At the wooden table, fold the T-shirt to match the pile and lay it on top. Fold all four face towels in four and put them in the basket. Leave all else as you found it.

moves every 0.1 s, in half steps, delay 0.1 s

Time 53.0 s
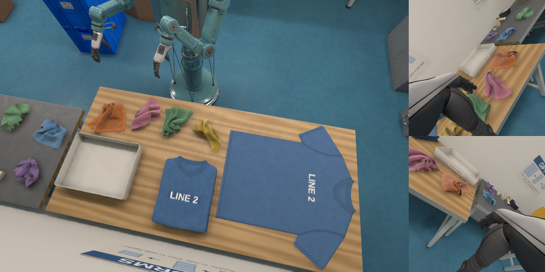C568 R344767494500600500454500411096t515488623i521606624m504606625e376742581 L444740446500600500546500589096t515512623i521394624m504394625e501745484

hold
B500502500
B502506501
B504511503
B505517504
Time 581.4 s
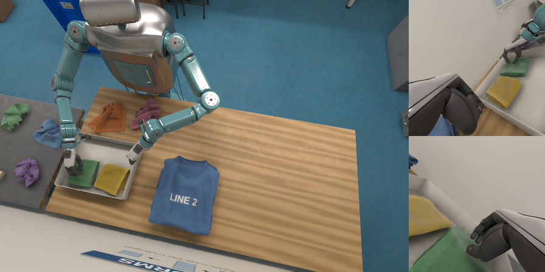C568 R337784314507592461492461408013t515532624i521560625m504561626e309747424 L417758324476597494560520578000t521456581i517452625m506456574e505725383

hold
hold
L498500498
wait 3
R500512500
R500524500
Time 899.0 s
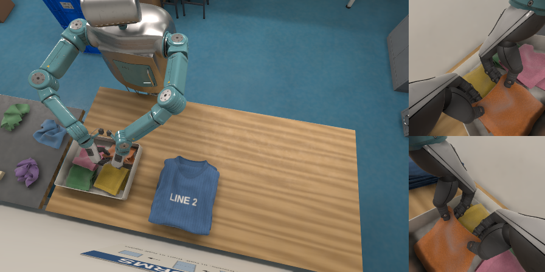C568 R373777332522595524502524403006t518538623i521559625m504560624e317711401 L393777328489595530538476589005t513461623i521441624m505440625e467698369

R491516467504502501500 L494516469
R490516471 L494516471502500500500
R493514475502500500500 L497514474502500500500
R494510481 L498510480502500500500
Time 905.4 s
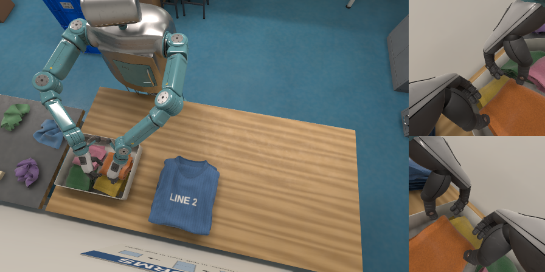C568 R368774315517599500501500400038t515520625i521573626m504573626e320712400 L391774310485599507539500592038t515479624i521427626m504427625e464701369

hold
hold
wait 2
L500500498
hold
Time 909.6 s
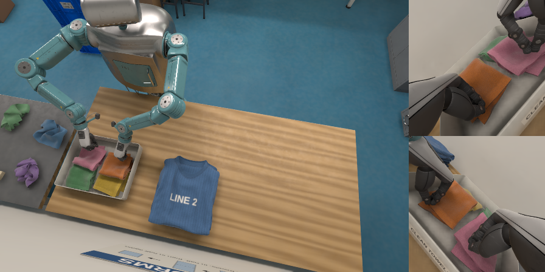C568 R351782349508600499496500400000t514539624i521548625m505549625e294712419 L389791339492600503533500594000t515459624i521449626m504450625e466708369

hold
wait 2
L500502500t500497499
L500504500
L500506500
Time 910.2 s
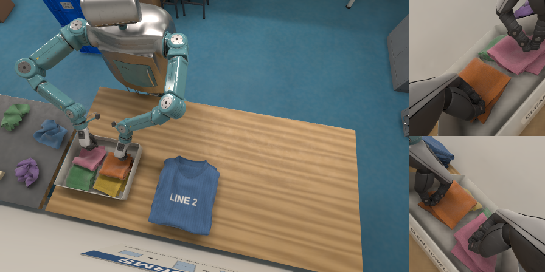C568 R351782349508600499496500400000t514539624i521548625m505549625e295712419 L389792339492600503533500594000t515459624i521449626m504450625e466710369

Ri501502500 L500510500t501490497i499510496m500504499
L500512502t502483494i498515494m501506498
Rt500503498 L500512502t503481492i498516493m501507497
L500512500
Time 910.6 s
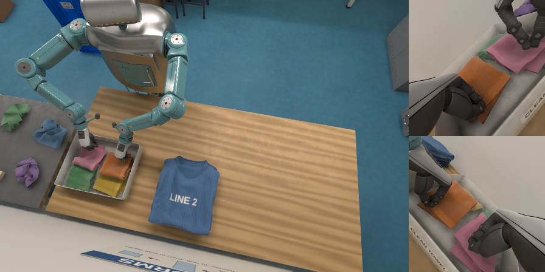C568 R351782349508600499496500400000t514539624i522548625m505549625e295712419 L389794339492600503533500594000t514458624i521451625m504452624e466711369

L500512500
Ri500502500 L500498500
Ri500502500 L500498502t503483493
Ri500502500 Li498514494
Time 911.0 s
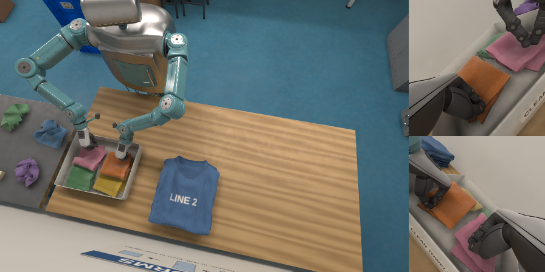C568 R351782350507600499496500400000t514539623i522548625m505549625e295712419 L390794339492600502533500594000t514458623i521452625m505453624e466712370

hold
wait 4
L500500500
L502500498
L503502493
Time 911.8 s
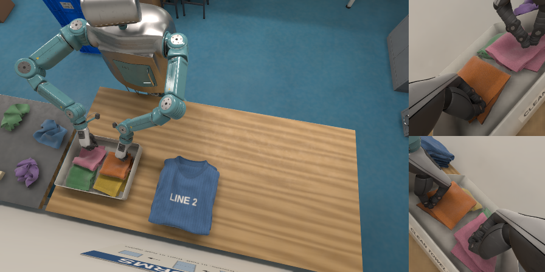C568 R351782349508600499496500400000t514539623i521548625m505549625e295712419 L390794339492600503533500594000t514458623i522453625m505453624e466712370

L506502489
L507500486
L507502484
L507502484
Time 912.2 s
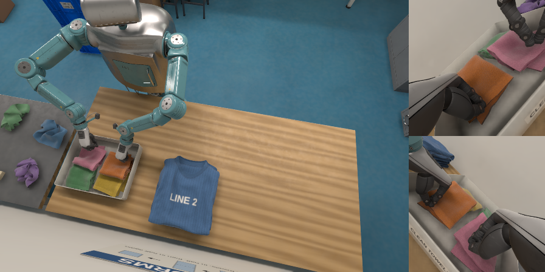C568 R351782350508600499496500400000t514539623i521548625m505549625e295712419 L391794337492600503533500594000t514458623i522453625m505453624e467712370

L509502484
L509502484
L507502486
L504502491
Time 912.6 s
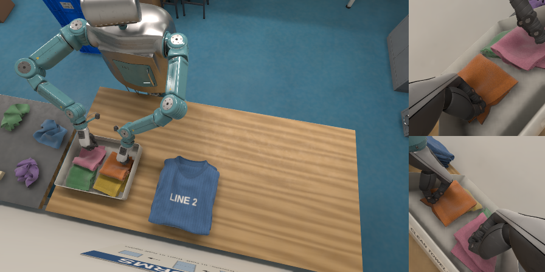C568 R351782350508600499496500400000t514539623i521548625m505549625e295712419 L392794334492600503533500594000t514458623i522453625m505453624e467712370

L503502493
hold
hold
hold
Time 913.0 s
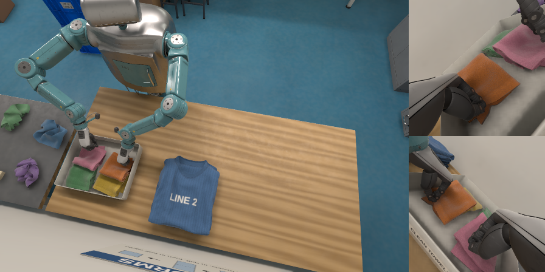C568 R351782350508600499496500400000t514539623i521548625m505549625e295712419 L393794332492600503533500594000t514458624i522453625m505453624e468712370

hold
L500492500
L500482502
L498470502500502500500
L495464503
L488464502500504502500
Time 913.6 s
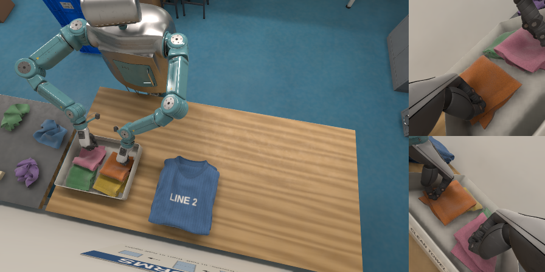C568 R351782349508600499496500400000t514539623i521548625m505549625e295712419 L393791333492600503534500594000t514458623i522453625m505453624e469710369

L478466504501504506500
L469470508504504507500
L463474509503506505500t503487495i498507497m500502499e482484500
L461482508503504505500e476490501
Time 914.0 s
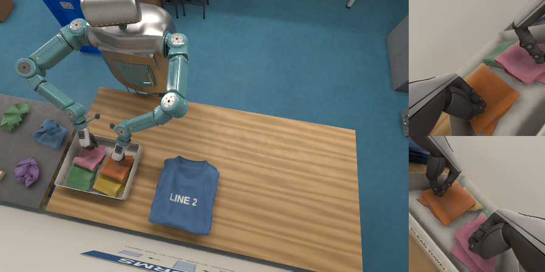C568 R351782349507600499496500400000t514539623i521548625m505549625e295712419 L389784334489599504536500593000t514458623i522453625m505453624e469706369

L461490508501504506500t501493497i499503498m500499499e476500501
L461498508501502506500t500500499i499500500m499498501e476506503
L461500508503500505500
L463500507503500505500
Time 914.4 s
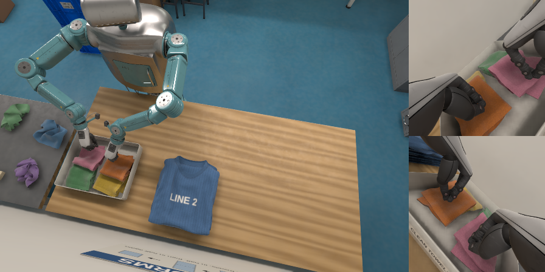C568 R351782349507600499496500400000t514539623i521548625m505549625e295712419 L380781336486599506539500592000t514458623i522450625m504451624e463706369

L467502507
L474500505501500504500
L482500503m501500499
hold
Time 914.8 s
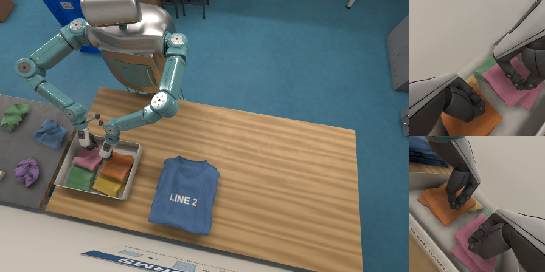C568 R351782349508600499496500400000t514539623i521548625m505549625e295712419 L373781337483598507539500592000t514459623i522450626m503450625e458708370

Lt501498500m501501499
L500500500m500501500
hold
hold
R498504502500496498500 L492504500500502498500
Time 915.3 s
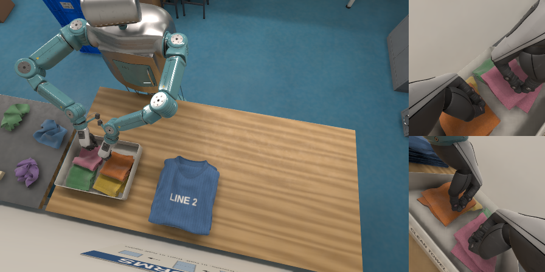C568 R351782349508600499496500400000t514539623i521548625m505549625e295712419 L372781337482598507539500592000t514459624i522450626m504451625e457708370

R499508504501492496500 L484508499498506498500i500502499
R495516507501488494500 L477514498497510496500
R494520509500486490500 L475518499497512495500
R494524511500484490500 L479522498496512493500t501497499
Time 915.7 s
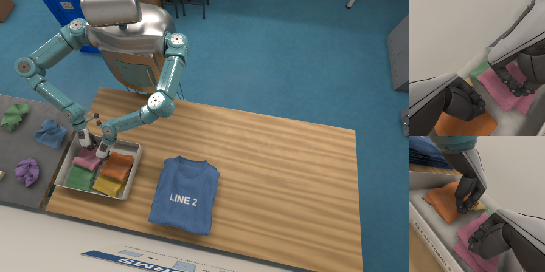C568 R351785351511599500502500400000t514539623i521548625m505549625e293713421 L368784337485599507543500590000t514459624i522450625m504451625e454709371

R496524511500484492500 L486526501497512495500
R496522509501488494500 L492528500497510496500
R496520509501490496500 L496526499500506498500t501497500i499504499m500502500e487510505
R497516507 L496522501500504498500t502491497i498510496m500504498
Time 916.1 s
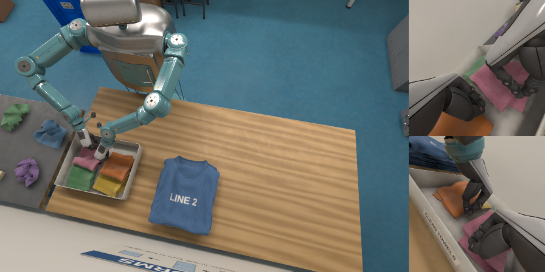C568 R350789353516599502513500401000t514539623i521548625m505549625e291714424 L366789337489599506550500586000t514459623i522450625m504451625e449712372

R497512505500496498500 L498516500t503484494i498514494m501506497
R498506502i500501500 L500510500500502500500t503482492i498515493m501507496
Rt502511497i499495497m500498498 Lt503482493i497513494
Rt503518494i499490495m500495497 Lm500506497
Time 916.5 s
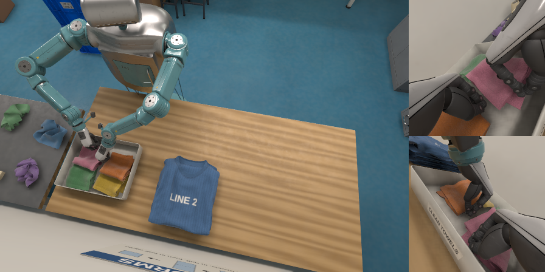C568 R350792354518598503515500401000t514539623i521548625m505549625e291715425 L365792337490599507552500585000t514457623i523453625m505452625e448714373

Rt503520493i498489495m500495497
hold
hold
Rt504518494
hold
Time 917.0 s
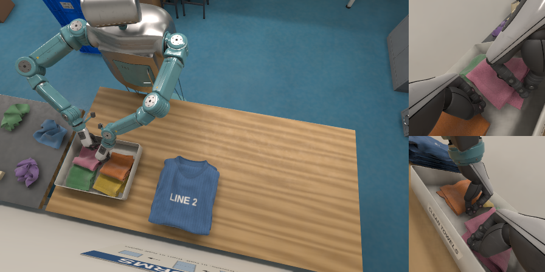C568 R350792354518598503515500401000t513543623i523543623m504548624e291715425 L365792337490599507552500585000t513456623i522452625m504452625e448714373

hold
R500502500t504517493
R500504500t504518492m501494497 L500502500
R502506500 L500504500
R502508500t504517493 L500506500
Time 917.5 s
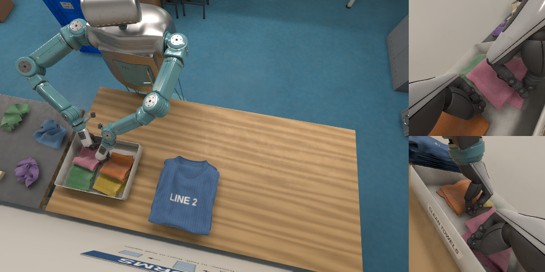C568 R350792354518598503515500401000t513544623i523543623m504549625e291716425 L365792337490599506552500586000t513456623i522452625m504452625e448714373

R500510500 L500508500
R500510500 L500508500
R500510500 L500506502
R500508500 L500506502498500498500
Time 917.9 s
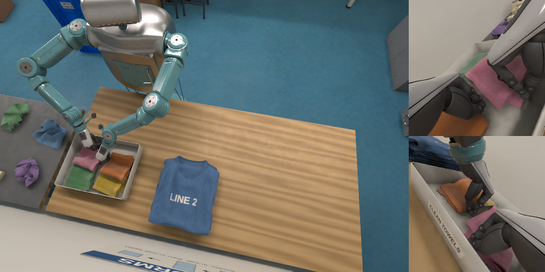C568 R350794354518598503515500401000t513544623i523543623m505549625e291717425 L365793337490599506552500586000t513456623i522452625m504452625e447715373

R500508500 L502506500
L500504500500500500500
R500498500 L500498500
hold
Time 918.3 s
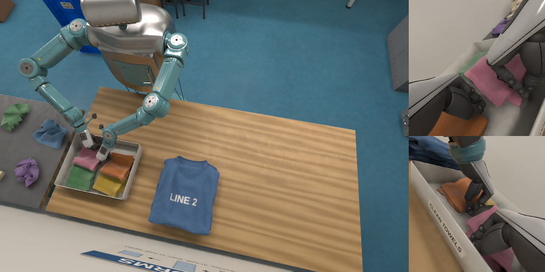C568 R350795354518598502515500401000t513543623i523543623m505549625e292717424 L366794337490599506552500586000t513456623i522452625m504452625e447716374

hold
hold
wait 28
R500502500 L498502498500500498500
L494502499497500496500e491510504
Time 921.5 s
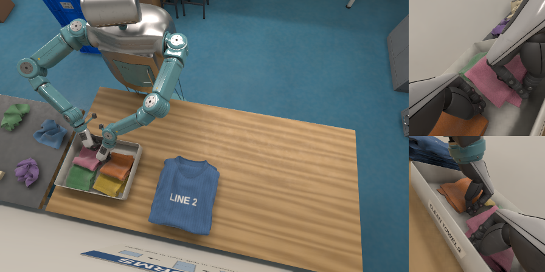C568 R350795354518598503515500401000t513544623i523543623m505549625e291717424 L366794337490599506552500586000t513456623i522452625m504452625e447716373

L490502500496500493500e487514509
L490502500496500493500e481514508
L488502500497500495500e484510509
L488502502497500496500e487512509
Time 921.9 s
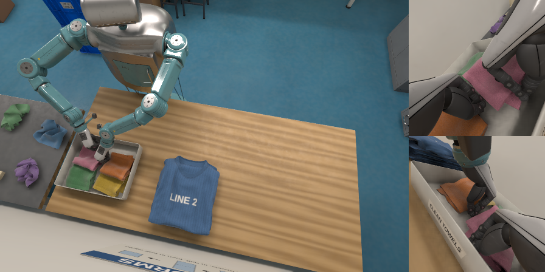C568 R350795354518598503515500401000t513544623i523543623m505549625e291717424 L364795337495600504552500586000t513456623i522452625m504452625e445718375

R500502500 L488500502e491512506
L490502502e493512505
L490502502e493512505
L490500502e495512505
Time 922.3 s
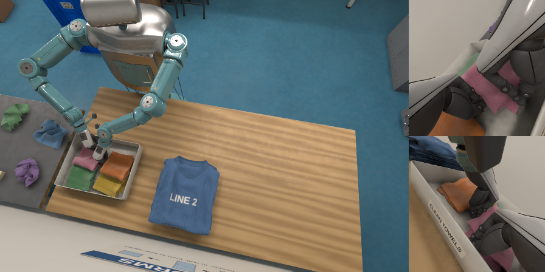C568 R350795354518598503515500401000t513544623i523543623m505549625e291717424 L362795337496600503552500585000t513456623i522452625m504452625e442720376

L492500502e497512505
Le499510504
L498500498
hold
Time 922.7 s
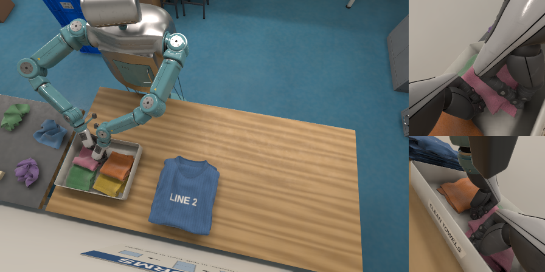C568 R350795354518598503515500401000t513544623i523543623m505549625e291717424 L360795337496600503552500586000t513456623i522452625m504452625e442723377

hold
R500502500 L500500500
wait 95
L502500500
L506498499e510508498
L510496498e516512497
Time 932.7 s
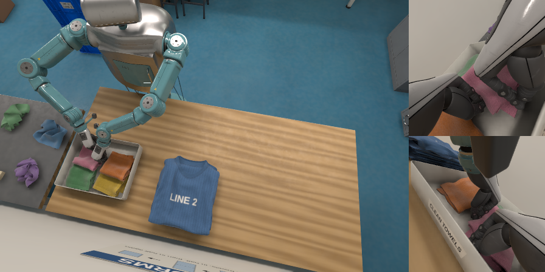C568 R350795354518598503515500401000t513544623i523543623m505549625e292717424 L360795337496600503552500585000t513456623i522452625m504452625e442723377

L512498500e518510497
L512496498e517506495
L512494498e518506497
L512494498e514508497
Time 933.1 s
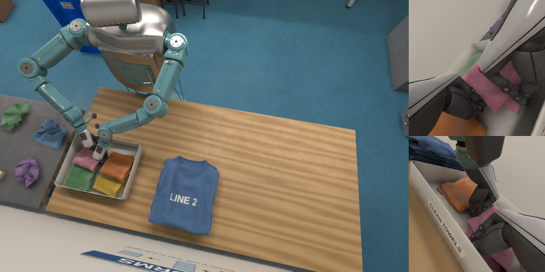C568 R350795354518598503515500401000t513544623i523543623m505549625e291717424 L363794337496600503552500585000t513456623i522452625m504452625e445725377

L510492498e512506498
L506496499e508504498
L504496497
hold
